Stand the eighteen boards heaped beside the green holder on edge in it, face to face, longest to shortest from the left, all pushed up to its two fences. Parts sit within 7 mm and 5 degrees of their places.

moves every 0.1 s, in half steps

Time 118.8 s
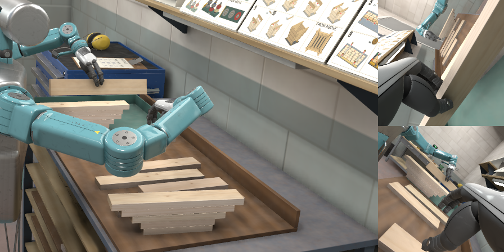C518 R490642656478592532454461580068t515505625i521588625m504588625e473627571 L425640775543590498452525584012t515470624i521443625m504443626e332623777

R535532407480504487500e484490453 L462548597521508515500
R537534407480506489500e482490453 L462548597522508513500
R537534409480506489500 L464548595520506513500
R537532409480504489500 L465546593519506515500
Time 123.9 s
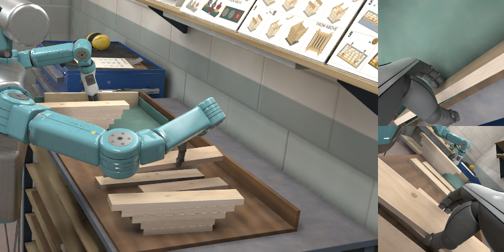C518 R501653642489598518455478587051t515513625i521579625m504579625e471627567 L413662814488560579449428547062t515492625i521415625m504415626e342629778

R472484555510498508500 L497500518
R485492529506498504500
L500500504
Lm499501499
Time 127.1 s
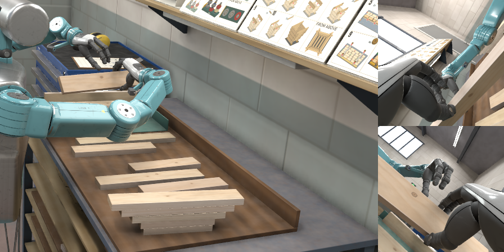C518 R451625741451562561461421548051t515513624i521579625m505579625e463630637 L434613742563574477450561561039t515480624i521426625m504426625e328618776

L500500498
R500500500
hold
L502500500t500498500i500503500m500502500
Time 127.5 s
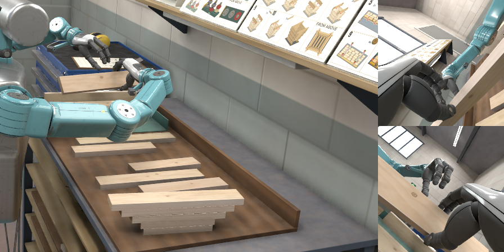C518 R451625741451562561461421548051t515513624i521579625m505579625e463630637 L434613742563574477450562561039t515480624i521426625m504426625e327618776

L506508496t500496500i500505500m500504500
L510518490m500504500
L517534481500502498500t500496500i500505500m500504500
L521544477502504498500t500497500i500505500m500504500
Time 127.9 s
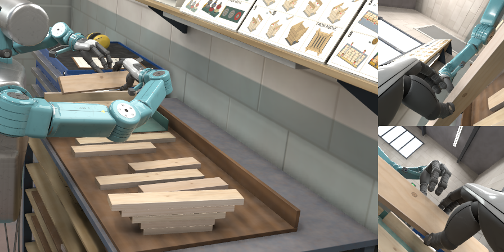C518 R451625741451562561461421548051t515513624i521579625m505579625e463630637 L437618739563574476451562562029t515476624i521432625m504431625e329620776

L519538479t500497500i500505500m500504500
L513526484t500497500i500505500m500504500
L504514492t500497500i500505500m500504500
L502504498t500496500i500505500m500504500
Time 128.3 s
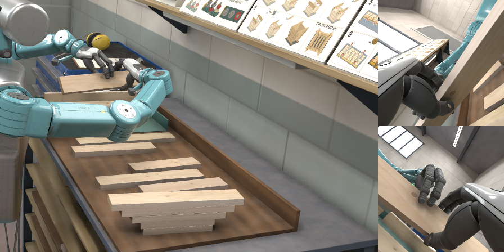C518 R451625741451562561461421548051t515513624i521579625m505579625e463630637 L439623736563574476452561563021t515473624i521438625m504436625e332623777

L500500500500502498500t500496500i500505500m500504500
Lt500496500i500505500m500504500
L500500500500500500500t500501500m500504500
Li500500499m500504500
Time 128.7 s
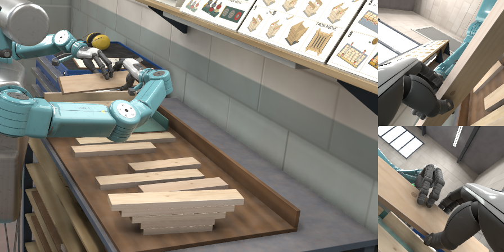C518 R451625741451562561461421548051t515513624i521579625m505579626e463630637 L439623736564573476453562563015t515472625i521442626m504441625e332623777

L500500500m500504500
Li500499500m500505500
Lt500495499i500503499m500500499
Rt502521497i499486498m500492499 Lt501488497i499507498m500502498
Rt500499500i500499500m500499500 Lt501482495i499511496m501504497
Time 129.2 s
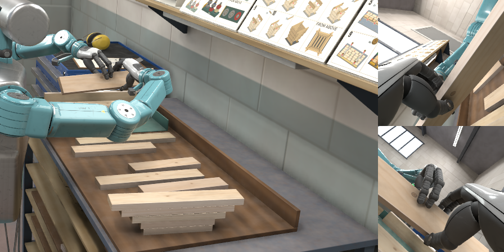C518 R451625741451562561461421548052t515512624i521579625m505579626e463630637 L439623736563573476453562563014t515471624i521442625m504442625e332623777

R502498498i500501500m500501500e504492496 Lt501483495
Rt500499500i500502500m500502500e506488494
R508492492t500500499i500502500m500503500 Lm500505498
R517482483t500499500i500503500m500503500
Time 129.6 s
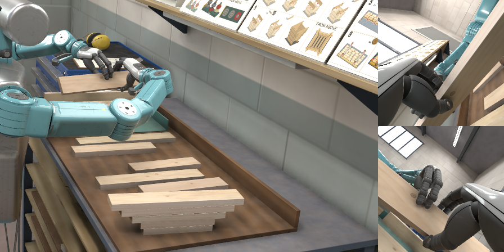C518 R451624741451561561461421548057t515509624i521581626m505582626e464628636 L439623736563573476453562563012t515470624i521443625m505442625e332623777

R525474475t500493500i500508500m500508500 L500496500
R527472473i500508500 L500496502
R517480481496500498500t500496500i500504500m500504500 L495496514504500502500
R496494490492502496500t500501500 L489496532508502504500
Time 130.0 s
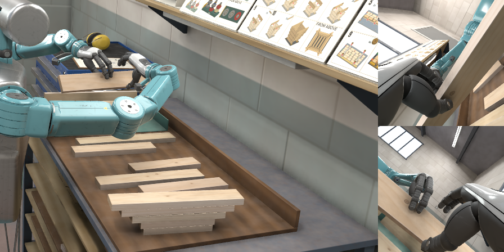C518 R456619736451562561461422549070t515503624i521589626m505589626e467625633 L439623738563574476452561563012t515470624i521443625m504442625e332623777

R476506497486504491500 L482506553514506509500
R458516498478506487500 L475526573518508513500
R448520500473508483500 L471540585521508515500
R440522498469508481500 L469546589523508515500
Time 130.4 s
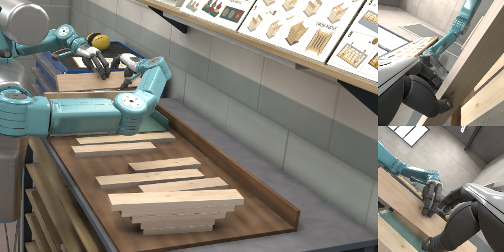C518 R449622735460575553457434561068t515505624i521588626m505589626e469621629 L434628752556581483451549573012t515470624i521443625m504442625e330621777

R440524498469508479500 L469546589523508515500e496496500
R440524498469508479500 L469546589523508515500
R438524498469510481500 L471546589523508515500
R438524500469510481500 L471548589523508515500
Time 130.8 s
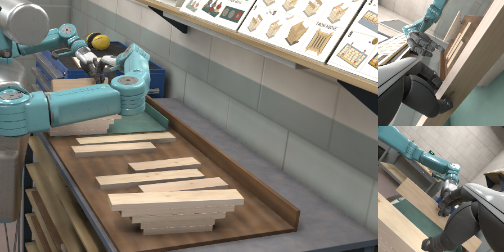C518 R436628734475590536453457577068t515505624i521588626m505589626e468606630 L427638772547588494452531582012t515470624i521443625m504442625e331622777

R440526500467510479500e461418531 L471548591523508515500
R440526500467508479500 L469548591523508517500
R440524500469508481500 L469548587523506517500
R444524500471510481500e450466546 L473548583523506515500
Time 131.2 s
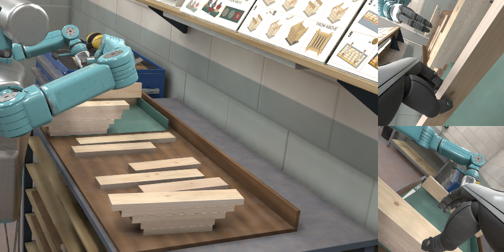C518 R424634733490599514454483587068t515505624i521588626m505589626e458591637 L420648791537593506455512588012t515470624i521443625m504442625e336625778

R454520498475508483500e458484541 L477546569520506513500
R468514499482506489500e469490529 L484542547514504509500
R482508499490502494500e481494515 L491532528508502504500
L498516510
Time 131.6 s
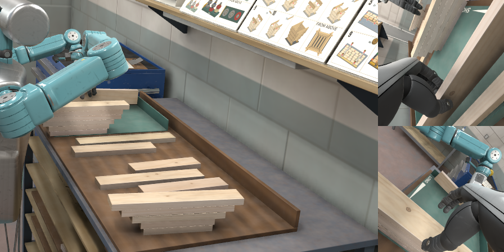C518 R417637733500600500458500591068t515505624i521588626m505589626e451589643 L416657802532594514458501591012t515470624i521443625m504442625e340628778

L500504502502500502500
hold
L500498500
hold
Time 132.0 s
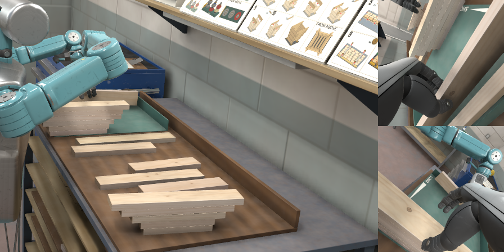C518 R417638733500600500457500590068t515505624i521588626m505589626e451589644 L416658803531594514458500591012t515470624i521443625m504442625e341628778

hold
hold
R498500500
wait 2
Lt503485495m500506497
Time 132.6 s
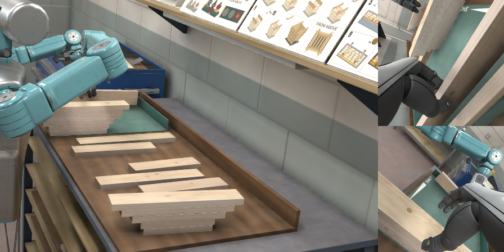C518 R417637733500600500457500590068t515505624i521588626m505589626e451589644 L416658803531594514458500591012t515470624i521443625m504442625e341628778

hold
R502500500 L500500500
R510508504 L502506502500500498500
R522518509e510526504 L504512504500498496500
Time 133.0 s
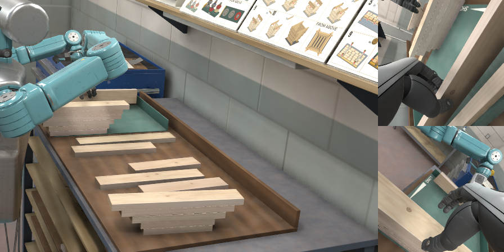C518 R418638733500600500457500590068t515505624i521588626m505589626e452589644 L416658803531594514458500591012t516470624i521443625m504443625e340628778

R533536515e514546509 L506520506500498494500e494502500
R537550517500502500500e514550511 L508522506500498494500t501485496i499511496e496502500
R526544511e510538506 L510518506
R512528504e506524504 L512512506
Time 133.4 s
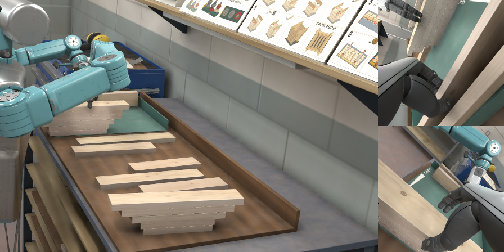C518 R424647736500600500458500591068t515505624i521588626m505589626e454599646 L418663804534593515456502590012t516470624i521443625m504443624e340629778

Re504512500 L512506504500500498500
R500504500 L508502504
hold
hold
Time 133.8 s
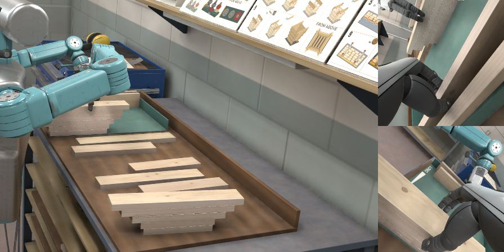C518 R424648736500600500458500591068t515505624i521588626m505589626e455600646 L420663805535593515456502590012t516470624i521443625m504443624e342630778

hold
Lt499485495m500505498
hold
R504500502
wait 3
R500502500t500505500i500496500m500495500 L504500504t499492498i500505498m500502499
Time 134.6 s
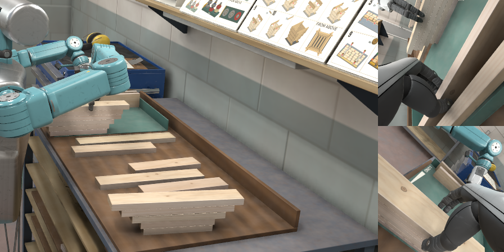C518 R425648736500600500458500591068t515505624i521588626m505589626e455600646 L419663805535593515456502590012t516470624i521443625m504443625e342630778

R500504500 L502496506502500500500t501500500i500501500m500501500
Ri500496500m500495500 L502494504510496504500t500501500i500499500m500499500
Rt500504500i500496500m500495500 L502494500520490509500t499502500i500499500m500498500
Rt500504500i500496500m500495500 L502494494528488513500t499502500i500498500m500498500
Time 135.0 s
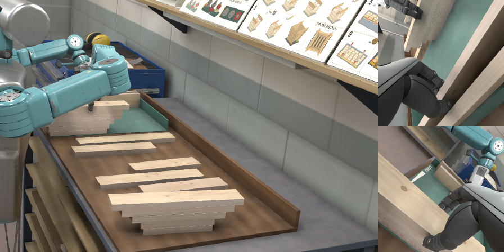C518 R425649736500600500458500591058t515510624i521583626m505583626e455600646 L420662806531592523454494588016t517472624i521441625m504441625e341628778

Rt500504500i500495500m500494500 L502494490529486517500t499502500i500497500m500497500
Rt500499500i500495500m500500499 L504492490531486517500t499509500i500488500m500489500
Rt500506500m500497499 L504492490531486517500t499515500i500484500m500484500
Rt501522497i499488498m500492498 L502492490531488517500t499518500i500481500m500483500
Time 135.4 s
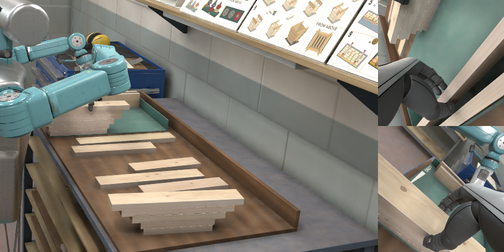C518 R425649736500600500458500591055t515510625i521580626m505581625e455600646 L420661805516587546447468579034t515480624i521430625m504431625e339626778

Rt503537492i499479496m500487497 L502494490531488517500t500514500i500484500m500484500
Rt503540489i499476494m500486496 L502496492531486517500t500508500
Rt503541488i499474494m500484496 L502500494531486517500t500502500
R500496500 L500508496533488517500m501498500
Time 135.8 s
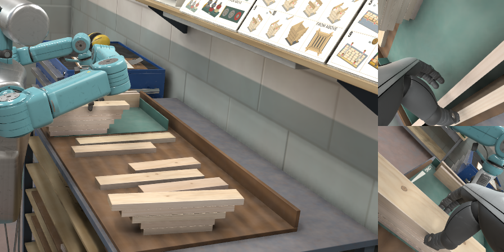C518 R425649736500600500458500591051t515513624i521579625m504580625e455600646 L420659804500575566446445563063t515493624i521415625m503416625e343627779

R502488500 L498512500531488517500t500499500
R506464500504498502500 L498514502524490513500
R512444502510496506500 L496510504516494509500
R522444503518494513500 L496508504508498506500
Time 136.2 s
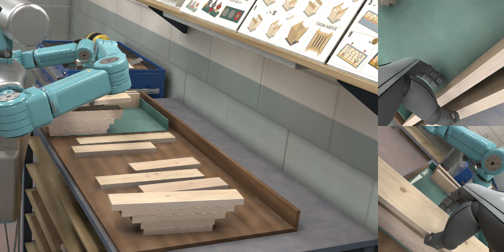C518 R426642736498600503457496590051t515513624i521579625m504580625e455599645 L419661805489561578448429548062t515492624i521415625m504415625e346629779

R532456501525494517500 L494506508
R540470501529492519500e540534459 L495504518
R540478503531490519500e533530465 L495502526
R540480503531490521500e529534469 L495500526
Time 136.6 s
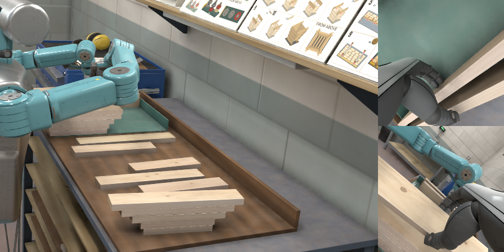C518 R433635738485596523453472584051t515513624i521579625m504580625e463605637 L418662808487561579449428547062t515492624i521414625m504415625e346629779

R540482503531490521500e525548475 L495500524
R540482503533490521500e519562483 L495500522
R540482505533490521500 L497500518
R542482506531492521500 L498500512
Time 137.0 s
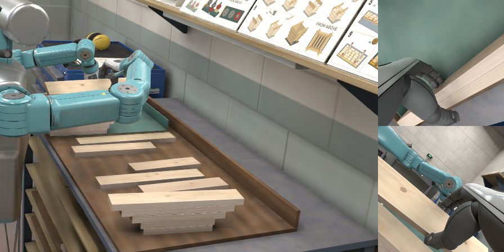C518 R441630739468584543454446571051t515513624i521579625m504580625e467617633 L417662813488561578449428547063t515492624i521414625m504414625e345629779

R540484505531492521500
R538486505529490519500e490546512
R534486505527492517500e487528516 Li500501500m499501501
R526488505522494513500e489516514
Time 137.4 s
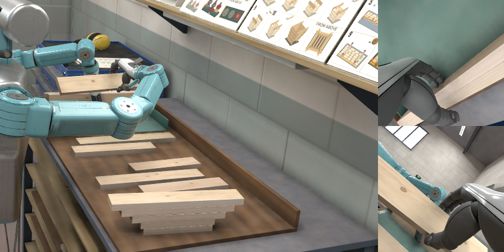C518 R449626741454568558459426554051t515513624i521579625m504580625e465627636 L417662813488561578449428548063t515492624i521414625m504414625e345629779

R516494503514496509500e492508510
R508498502508498504500e496504506
R502498500502500502500
Lm500502500
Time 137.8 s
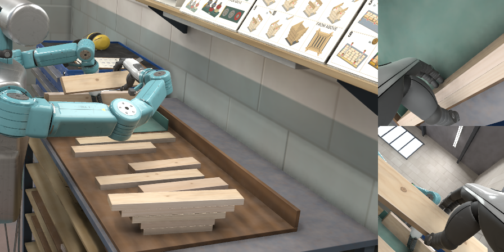C518 R451625741450561561461421548051t515513624i521579625m504580625e464629637 L417662813488561578449428548063t515492624i521414625m504413626e345629779

R500500500
Lm500503499
L498492490500500500500t500494500m500501499
L499474470496500496500t500489500i499500500
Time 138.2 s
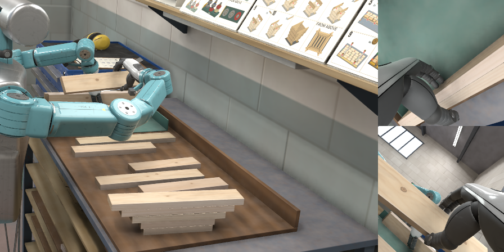C518 R451625741451562561461421548051t515513624i521579625m504580625e464629637 L417661812488561578449429548059t515489624i521415625m504415625e345629779

L496462454488500490500t500495500i500503500m500501500
L490462448479502485500t500493500i500507500m500504500
L484466443473502481500t500498500i500505500m500505500
L482468441469502479500t500497500i500505500m500505500
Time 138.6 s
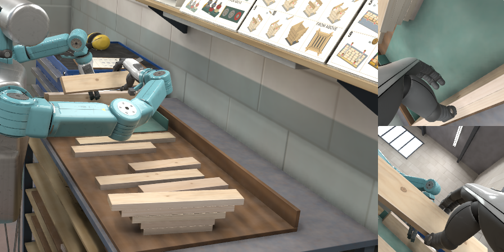C518 R451625741451562561461421548051t515513624i521579625m504580625e464629637 L415654800497573568442444559048t515482624i521420625m504419625e339625778

L478468439469502479500i500505500m500505500
L478470439469502477500i500505500m500505500
L480470439467504477500t500499500m500505500
L484468439467504477500t500495499i500503499m500501500
